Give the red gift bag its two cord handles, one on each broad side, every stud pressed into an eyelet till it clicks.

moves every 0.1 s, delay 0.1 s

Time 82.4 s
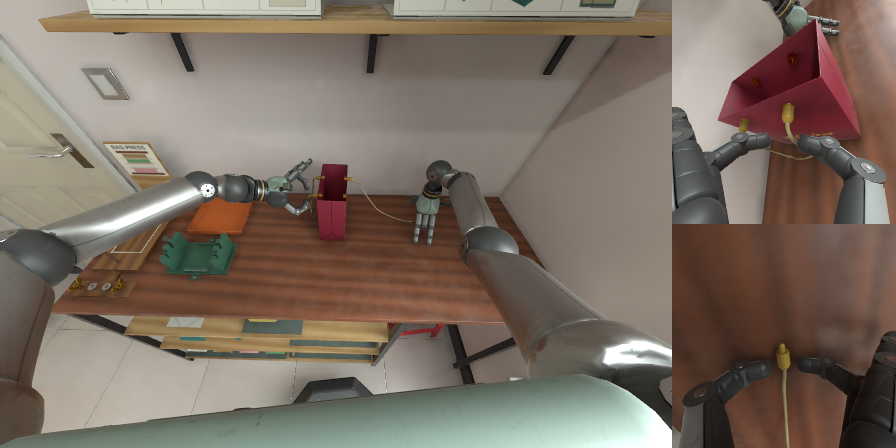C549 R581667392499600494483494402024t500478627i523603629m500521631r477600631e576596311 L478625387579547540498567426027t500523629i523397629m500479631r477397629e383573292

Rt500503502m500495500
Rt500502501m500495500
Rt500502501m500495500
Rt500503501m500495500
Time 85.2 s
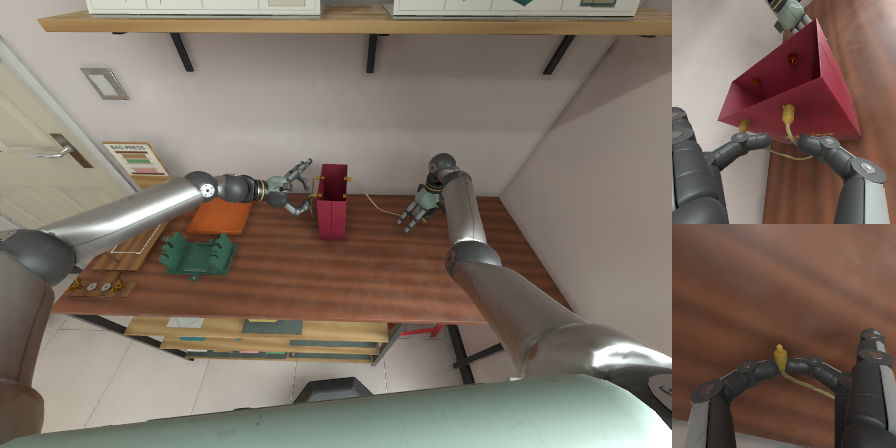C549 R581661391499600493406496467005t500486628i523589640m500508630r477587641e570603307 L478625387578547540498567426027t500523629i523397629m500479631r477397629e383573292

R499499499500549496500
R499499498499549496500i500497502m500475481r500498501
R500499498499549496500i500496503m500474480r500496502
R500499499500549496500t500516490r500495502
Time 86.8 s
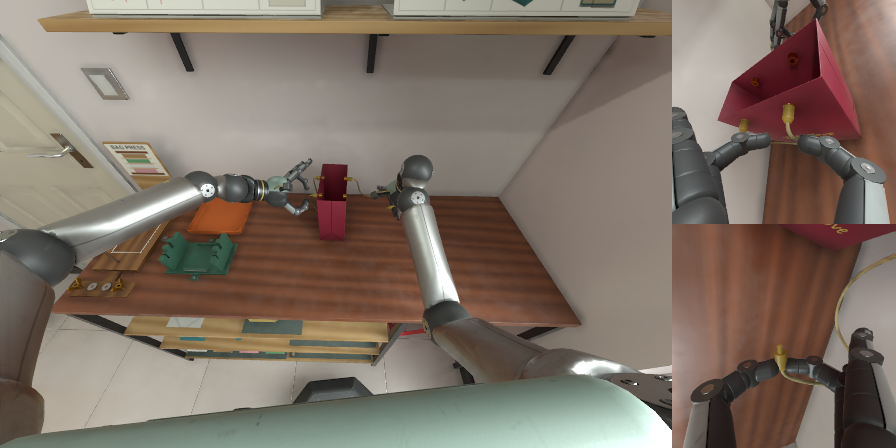C549 R546637387499591542481459589005t500486628i523583643m500508630r477578644e559626285 L478625387579547540498567426027t500523629i523397629m500479631r477397629e383573292

R462476494516509505500
R463478495516509506500
R466483496516508507500
R469488498515507507500
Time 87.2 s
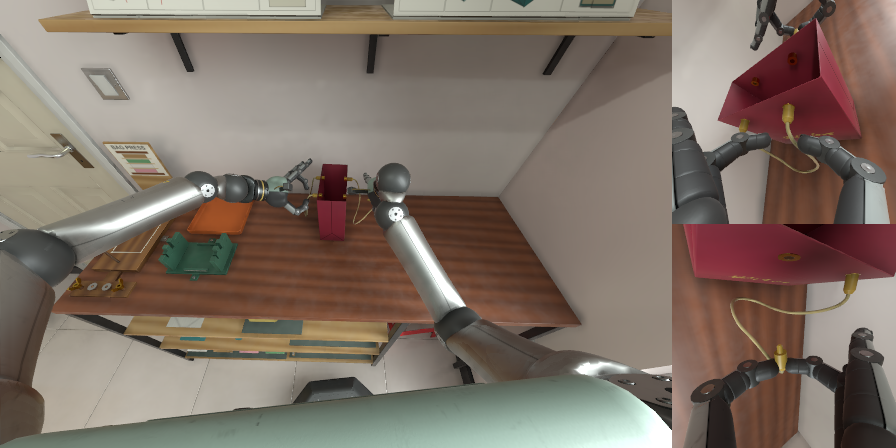C549 R529626385499578562497438578005t500486628i523583643m500508630r477578644e565627282 L478625387579547540498567426027t500523629i523397629m500479631r477397629e383573292

R476493499509505505500
R483494499
R492497499
hold
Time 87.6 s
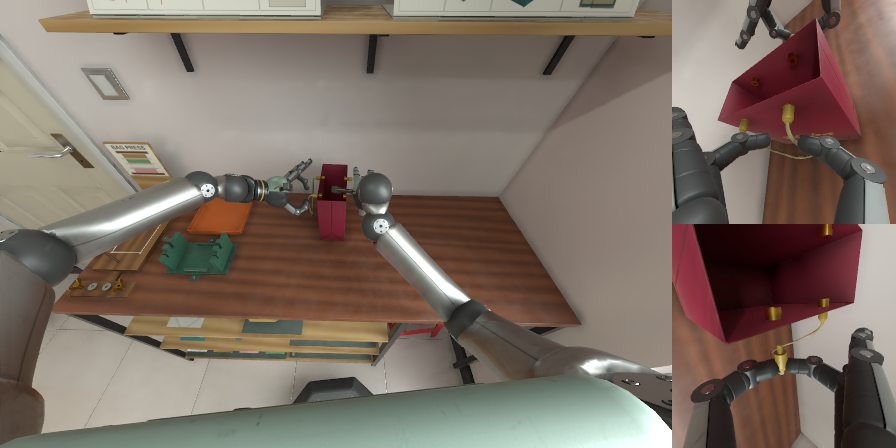C549 R520623385499571571505429571005t500486628i523583643m500508630r477578644e570625285 L478625387578547540498567426027t500523629i523397629m500479631r477397629e383573292

R500499499
hold
hold
R501499499
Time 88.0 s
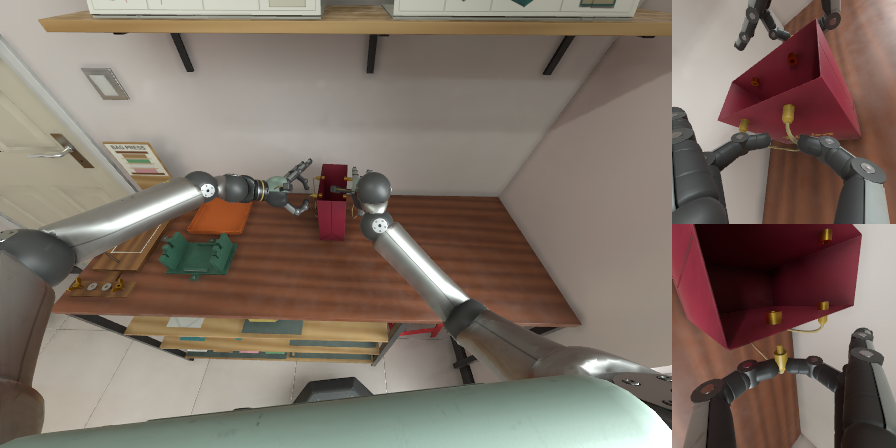C549 R519623385499571571505429571005t500486628i523583643m500508630r477578644e570625285 L478625387579547540498567426027t500523629i523397629m500479631r477397629e383573292

R502499500
R502499500
hold
R501500499
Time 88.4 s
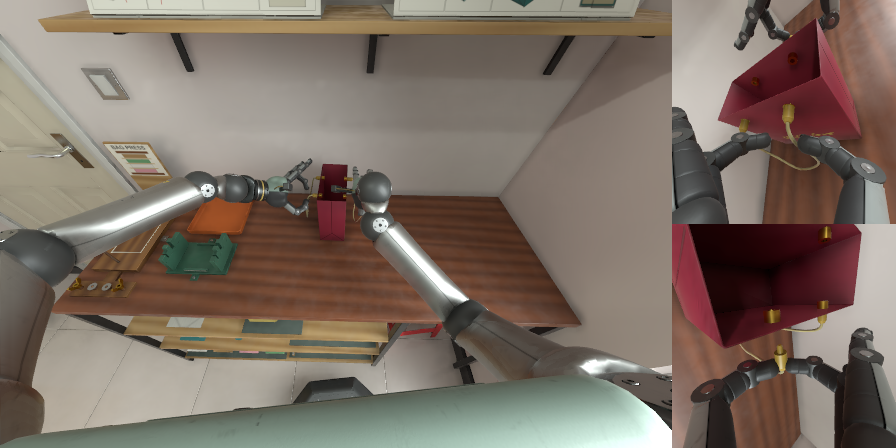C549 R520623385499571571505429571005t500486628i523583643m500508630r477578644e569625285 L478625387578547540498567426027t500523629i523397629m500479631r477397629e383573292

hold
hold
hold
hold
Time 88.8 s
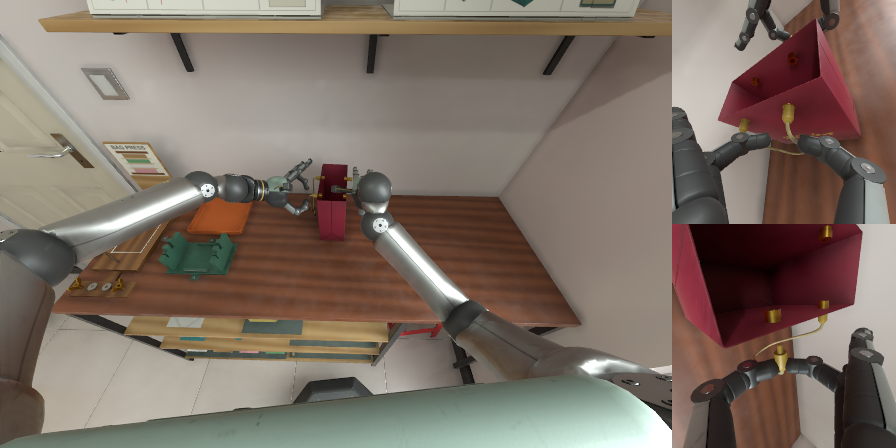C549 R520624386499571571505429571005t500486628i523583643m500508630r477578644e569625285 L478625387579547540498567426027t500523629i523397629m500479631r477397629e383573292

hold
hold
hold
hold
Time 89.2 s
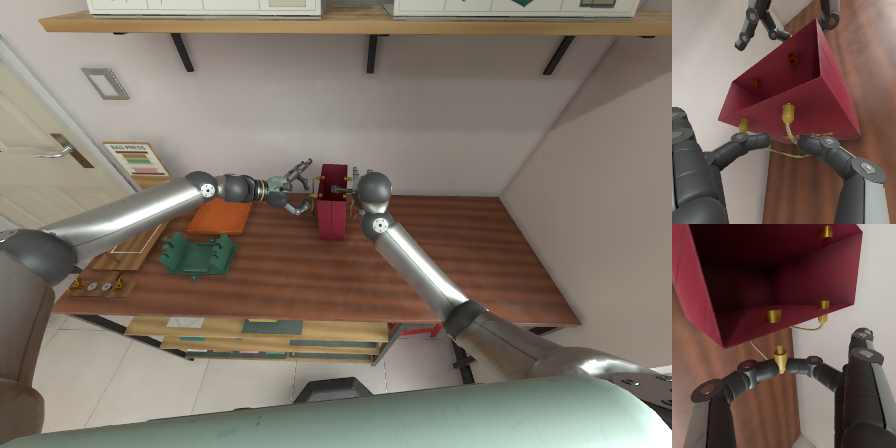C549 R520624385499571571505429571005t500486628i523583643m500508630r477578644e569625285 L478625387579547540498567426027t500523629i523397629m500479631r477397629e383573292

hold
hold
hold
hold
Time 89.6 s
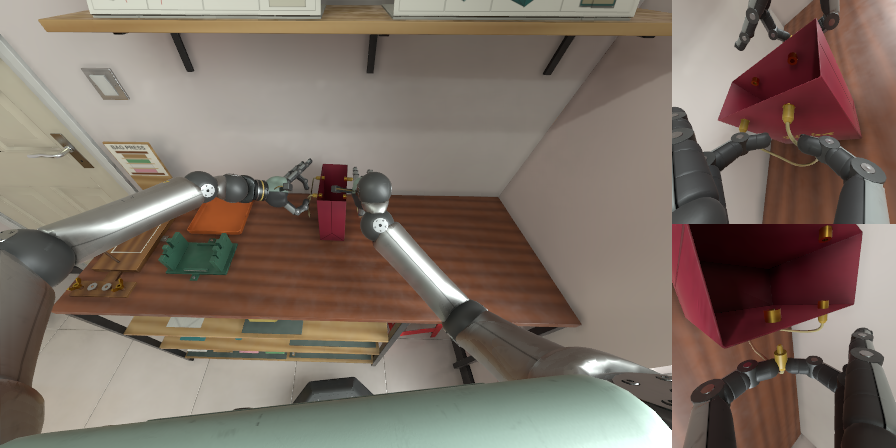C549 R520624386499571571505429571005t500486628i523583643m500508630r477578644e569625285 L478625387579547540498567426027t500523629i523397629m500479631r477397629e383573292

hold
hold
hold
hold
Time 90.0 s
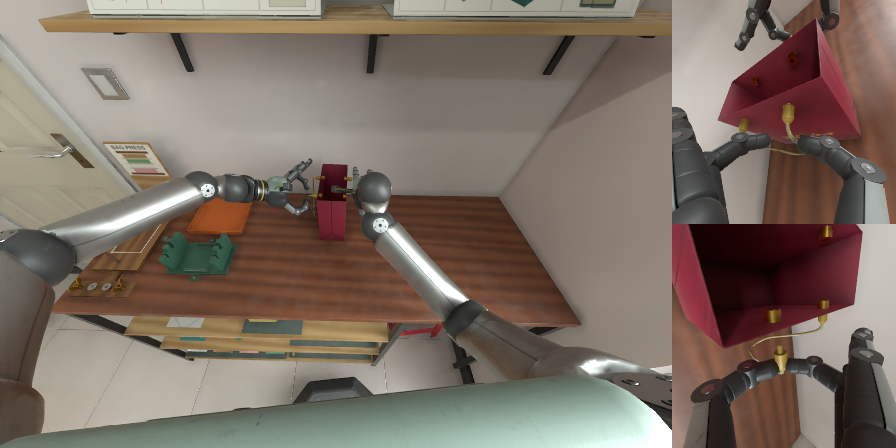C549 R520624386499571571505429571005t500486628i523583643m500508630r477578644e569625285 L478625387579547540498567426027t500523629i523397629m500479631r477397629e383573292

hold
hold
hold
hold
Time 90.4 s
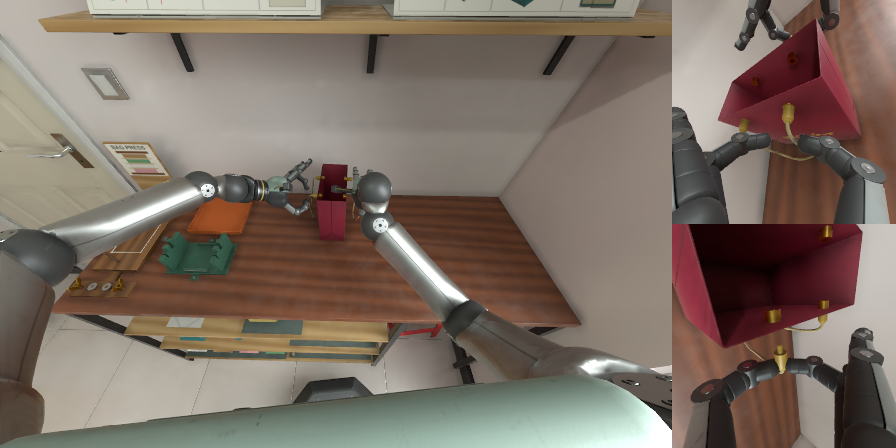C549 R520624386499571571505429571005t500486628i523583643m500508630r477578644e569625285 L478625387579547540498567426027t500523629i523397629m500479631r477397629e383573292

hold
hold
hold
hold
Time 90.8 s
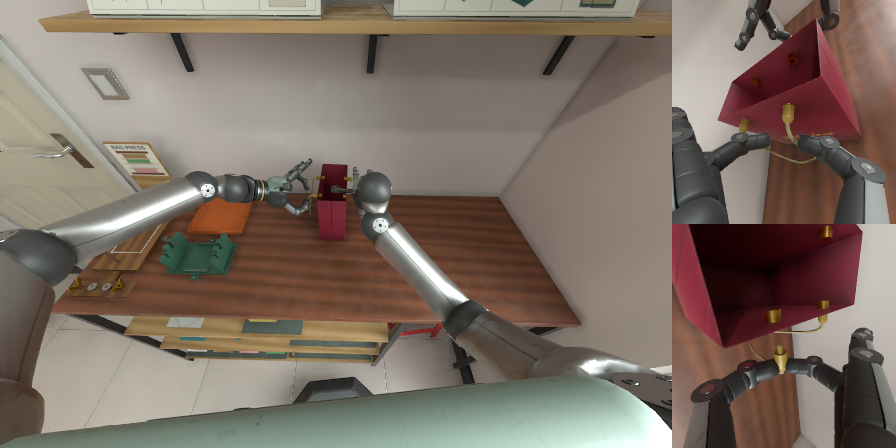C549 R520624386499571571505429571005t500486628i523583643m500508630r477578644e569625285 L478625387579547540498567426027t500523629i523397629m500479631r477397629e383573292

hold
hold
hold
hold
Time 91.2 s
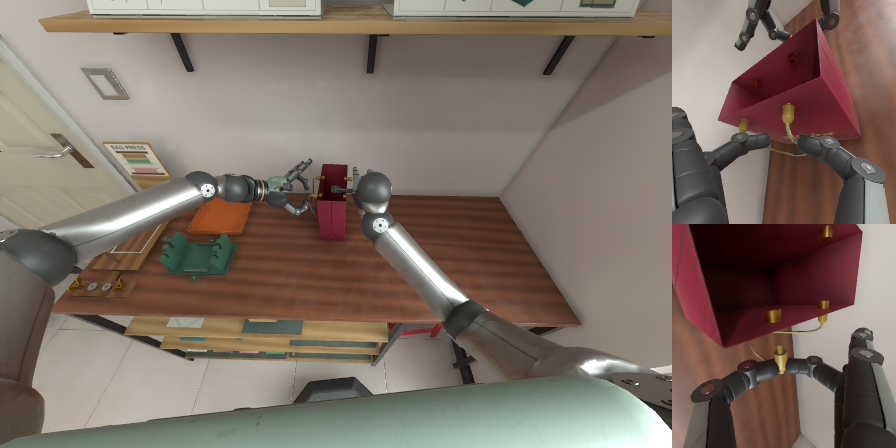C549 R520624386499571571505429571005t500486628i523583643m500508630r477578644e569625285 L478625387579547540498567426027t500523629i523397629m500479631r477397629e383573292

hold
hold
hold
hold
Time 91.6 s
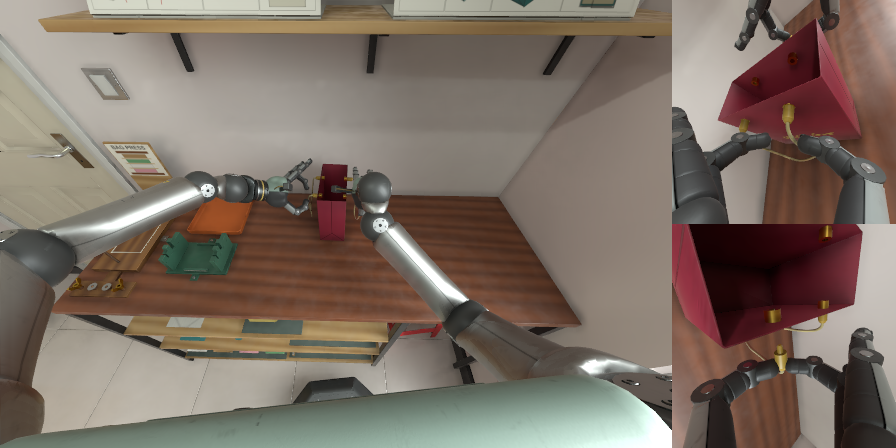C549 R520624386499571571505429571005t500486628i523583643m500508630r477578644e569625285 L478625387579547540498567426027t500523629i523397629m500479631r477397629e383573292

hold
hold
hold
hold
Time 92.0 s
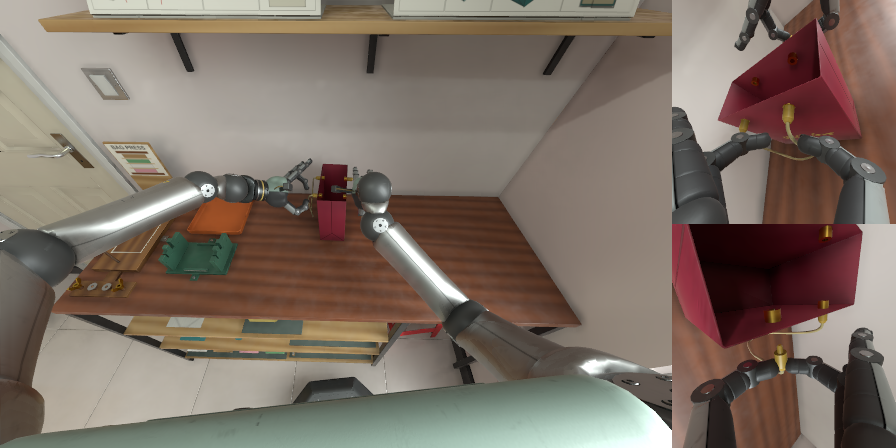C549 R520624386499571571505429571005t500486628i523583643m500508630r477578644e569625285 L478625387579547540498567426027t500523629i523397629m500479631r477397629e383573292

hold
hold
hold
hold
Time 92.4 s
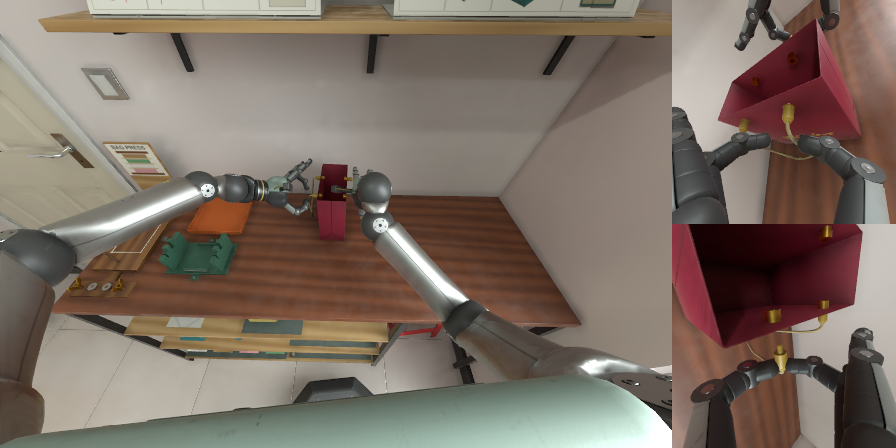C549 R520624386499571571505429571005t500486628i523583643m500508630r477578644e569625285 L478625387579547540498567426027t500523629i523397629m500479631r477397629e383573292

hold
hold
hold
hold
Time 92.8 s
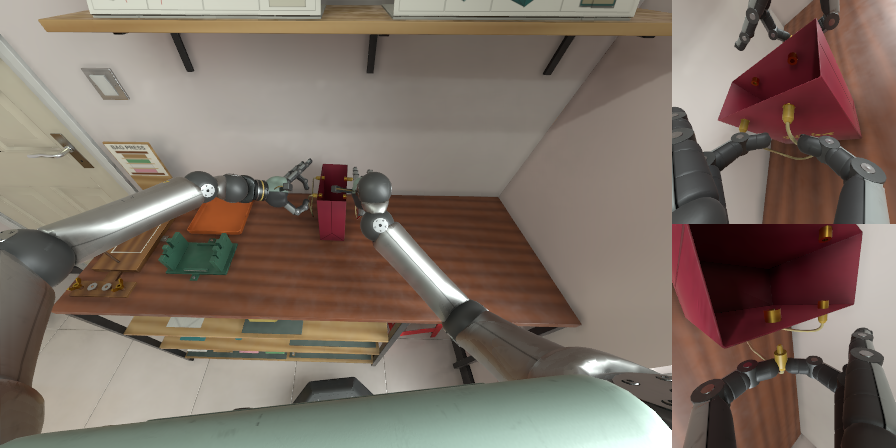C549 R520624386499571571505429571005t500486628i523583643m500508630r477578644e569625285 L478625387579547540498567426027t500523629i523397629m500479631r477397629e383573292

hold
hold
hold
hold
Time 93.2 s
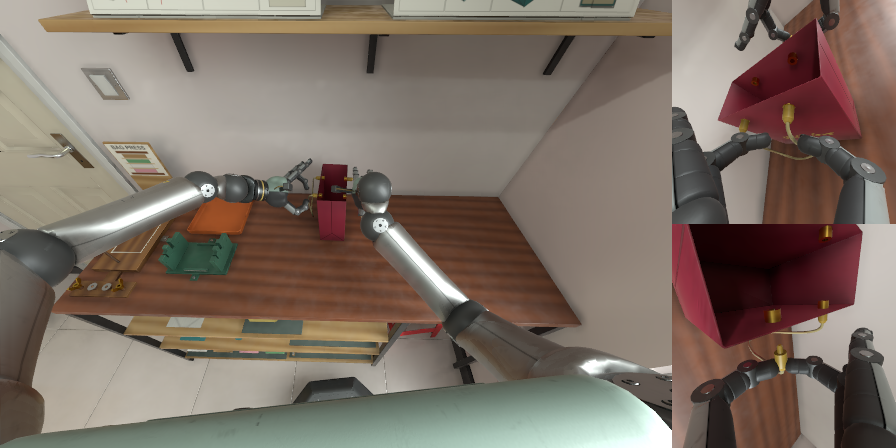C549 R520624386499571571505429571005t500486628i523583643m500508630r477578644e569625285 L478625387579547540498567426027t500523629i523397629m500479631r477397629e383573292

hold
hold
hold
hold
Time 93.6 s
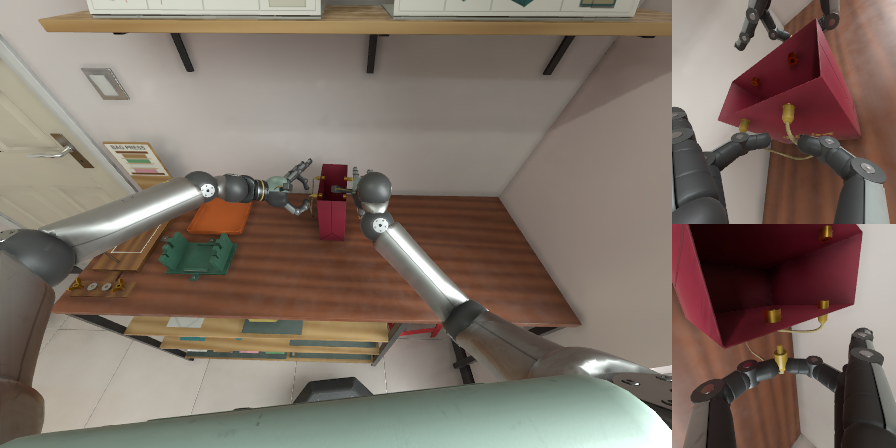C549 R520624386499571571505429571005t500486628i523583643m500508630r477578644e569625285 L478625387579547540498567426027t500523629i523397629m500479631r477397629e383573292

R500499499
R496499498 L506499498500501501500
R493498498500500499500 L512499497
R492498498500500498500 L515499497499501500500
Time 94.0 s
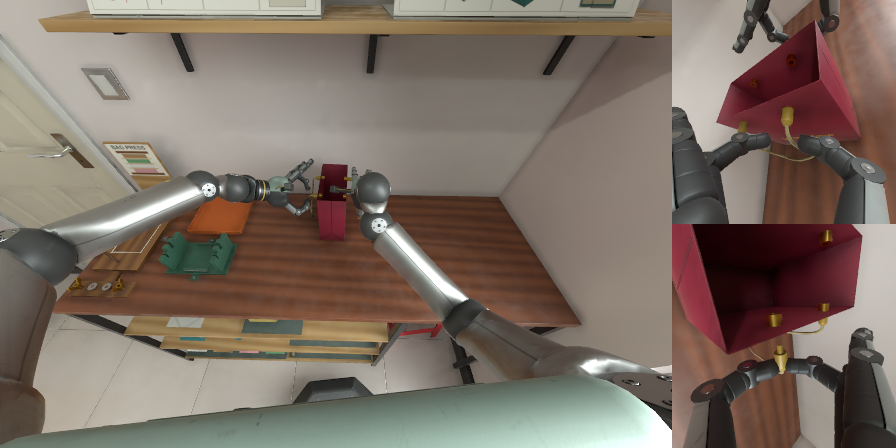C549 R518624385499571571505429571005t500486628i523583643m500508630r477578644e569625285 L479625387579548540497567426027t500523629i523397629m500479631r477397629e384573293

R491499498 L516499497499501500500e509498508
R492499498500500499500 L512499498500501500500
R495499497 L508498498
R496499498 L504500498
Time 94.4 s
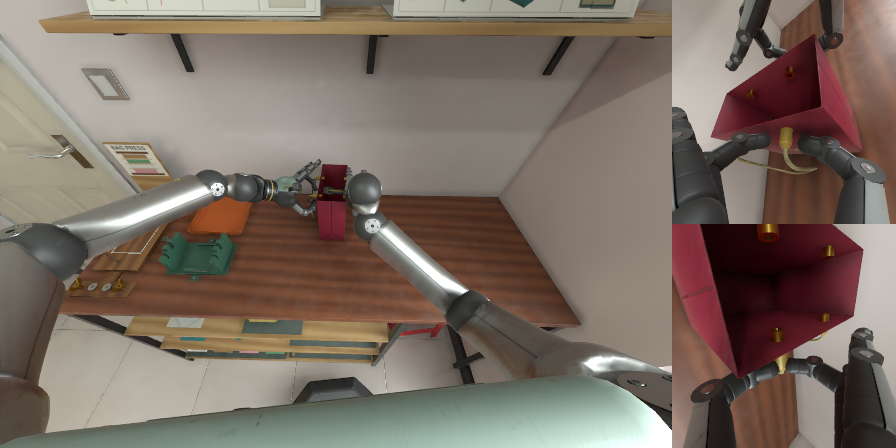C549 R515624385501571571503429571005t500486628i523583643m500508630r477578644e570622289 L485625386579548538496567425027t500523629i523397629m500479631r477397629e386573295

R495499499 L503499498
R495499499 L503499499
R494499499 L506499499
R493499499 L508499498
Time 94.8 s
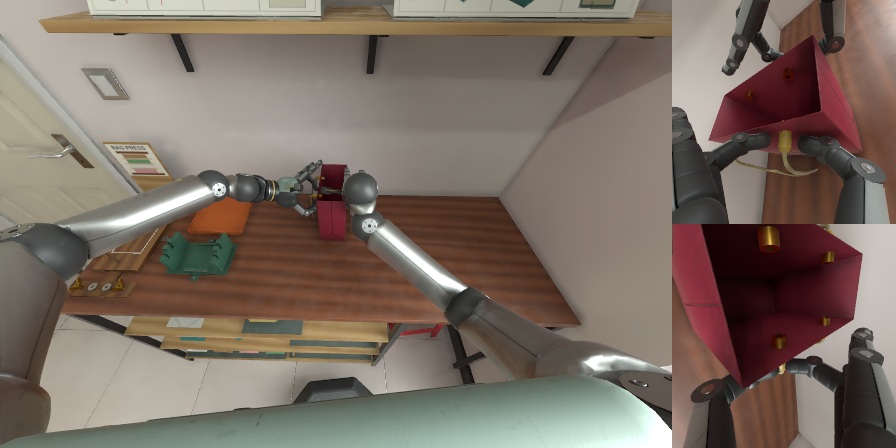C549 R513624385501571571503429571005t500486628i523583643m500508630r477578644e570621290 L485626386579548538496566425027t500523629i523397629m500479631r477397629e387573295

R492499498 L511498497t500500501
R490498498501499500500 L513498497
R490498498 L514498497
R491499498 L514497497
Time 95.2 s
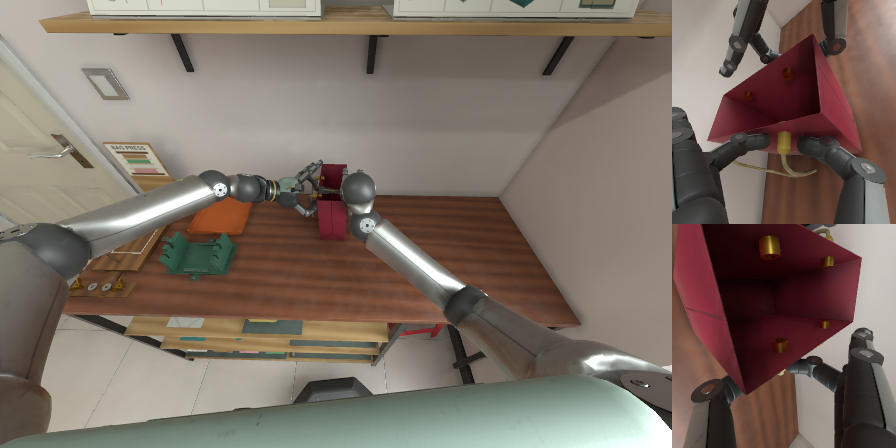C549 R512624385501571571503429571005t500486628i523583643m500508630r477578644e570621291 L486626386579548539496566425027t500523627i523397629m500478630r477397629e387573295

hold
Lt500501503m500501502
hold
R494498497 L508497497
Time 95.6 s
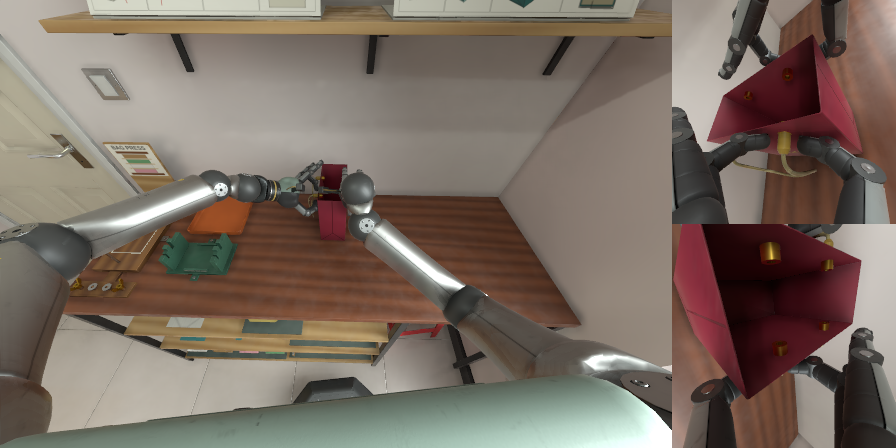C549 R512624385501571571503429571005t500486628i523583643m500508630r477578644e569621291 L486626386578548539496566425027t500523627i523397629m500478630r477397629e387573295

R497498497 L504497497t500501503
R499499498 L501498498t500501503
R502499498 L497498499
R503499498 L493498499m500500501
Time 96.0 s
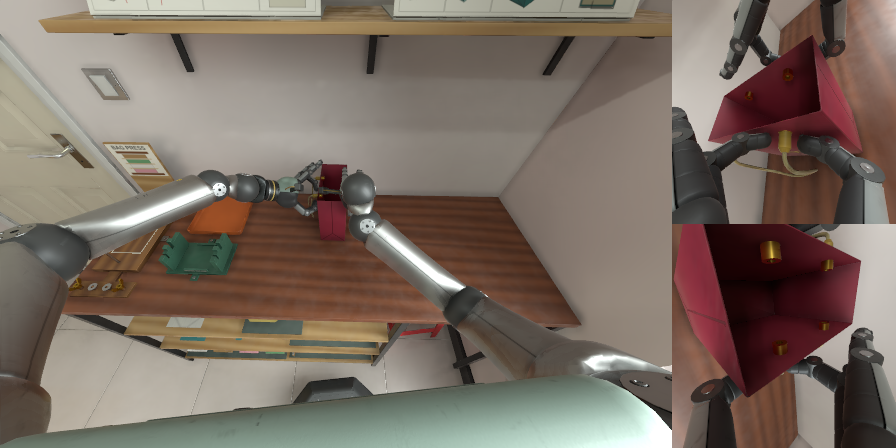C549 R512624385501570571503429570005t500486628i523583643m500508631r477578644e570621290 L485625386579548538496567425026t500523629i523397629m500479631r477397629e387573295

R504499499 L491499499m500500499
R503499499 L494499499t500499499m500500499
Lt500499498
hold
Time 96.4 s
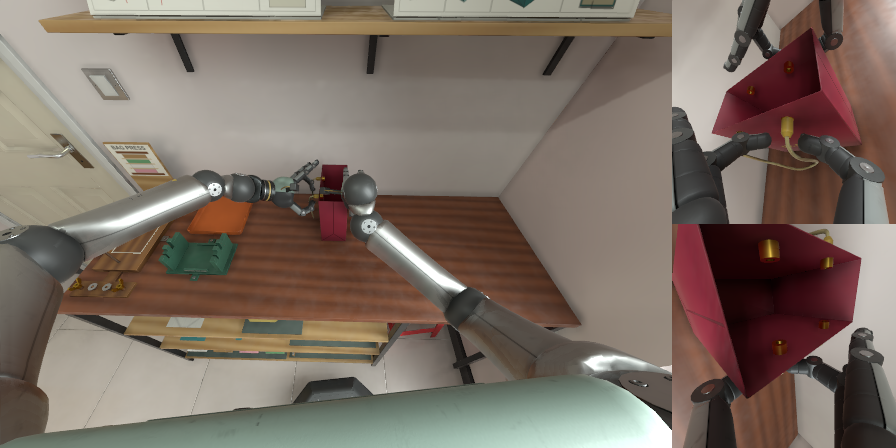C549 R513624385501570571502429570005t500486628i523583643m500508631r477578644e570621290 L483625386579548538496567425027t500524630i523397629m500479631r477397629e386573294

hold
hold
hold
hold
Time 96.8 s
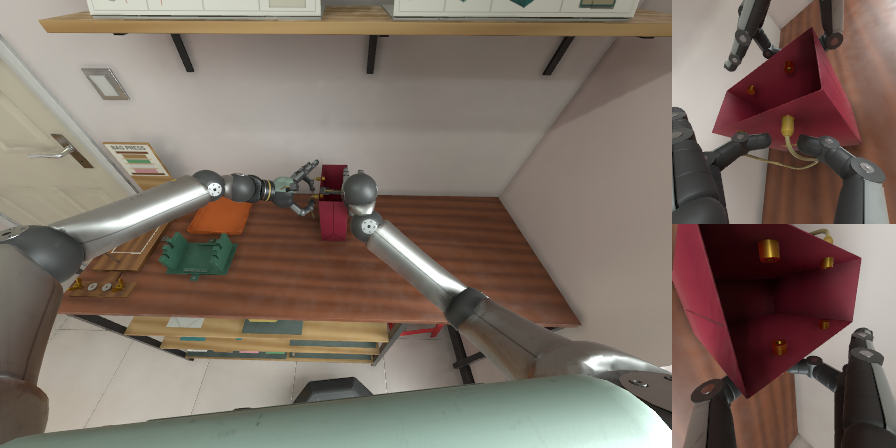C549 R513624385501570571502429570005t500486628i523583643m500508631r477578644e570621290 L482625386579548538496567425026t500523629i523397629m500479631r477397629e386573294

Rt500515491i500505497m500476482r500500501 L493498498
Rt500507496i500502499m500488493 L483496498
Rt500499500i500500501m500499500r500499500 L472494498500499501500
Ri500499501m500500501r500499500 L469493498500498501500e487492491
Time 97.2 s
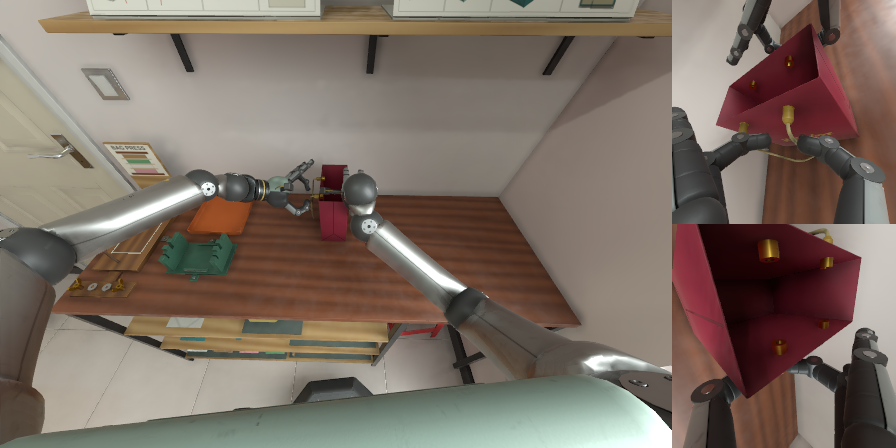C549 R513624385501570571503429570005t500486628i523585642m500509631r477578645e570621290 L477625386579548538496567425026t500523629i523397629m500479631r477397629e384572292

Rt500499500m500500499 L479495498e492494495
Rm500500499e493497505 Le498498499
Rt500498500i500503498m500502499r500505498
Rt500494500i500506496m500507499r500509496e491496507
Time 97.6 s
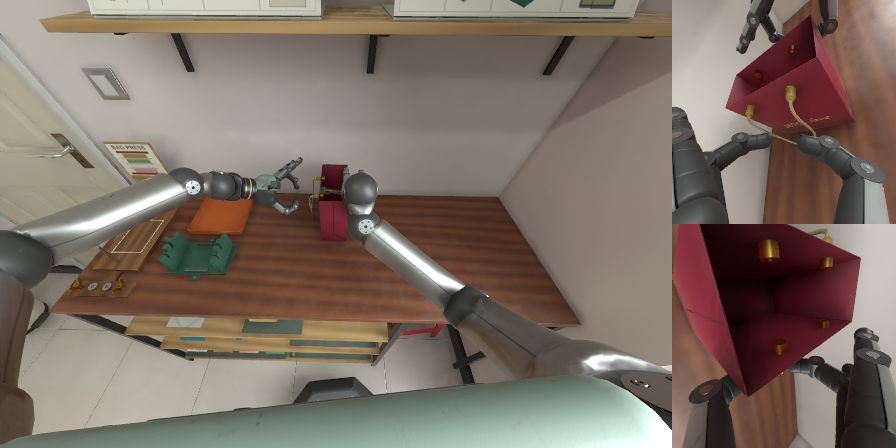C549 R513624385501570571503429570009t500484628i523584643m500511631r477577645e570621291 L470623386578548540497566425026t500523629i523397629m500479631r477397629e380570289

Rt500490500i500510493m500512499r500514492
R500498497t500488500i500513490m500513499r500514492e493496506 L498498499
R502494494t500488500m500512500r500513491e502493507 L489495500501498500500
R506491491t500489502i500509493m500511500r500510493e511493506 L484494501
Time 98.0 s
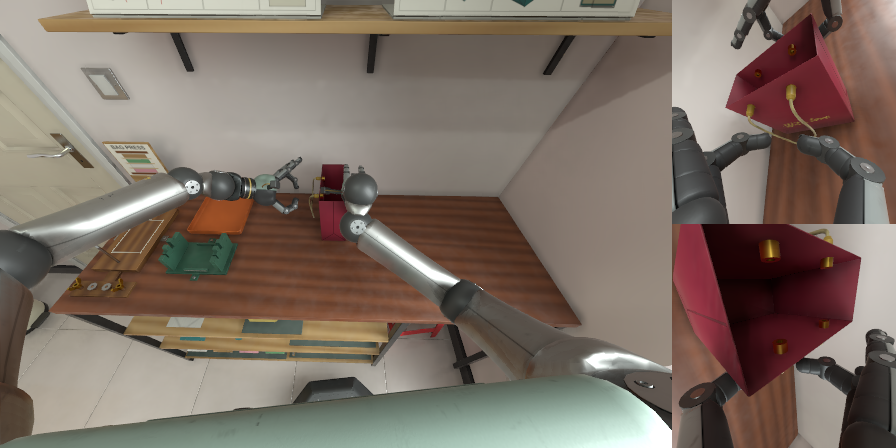C549 R513623384501570571503429570029t500475628i523594636m500522630r477592637e568619293 L469623386578548540497566425026t500523629i523397629m500479631r477397629e379570289

R516489489t500489507i500506495m500511504r500508493e518495501 L491496500
R522487490500498502500t500492505r500506495e512504492 L498497499500499500500
R524485495499494506500t500496503m500505503e483523476
R523484500499491510500t500500499i500501499e451533466
